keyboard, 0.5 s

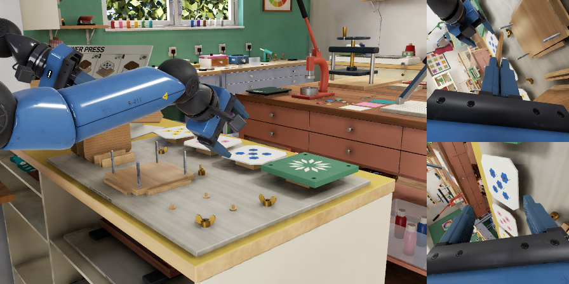R 34 213 881, 44 58 69, -43 81 -40, 80. L -223 130 874, 85 53 1, -50 79 36, 7. Base. Camera 1163, -1 25 97, 100 2 0

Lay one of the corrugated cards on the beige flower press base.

L> d20 f37 s25 k17 q2 l10 x7
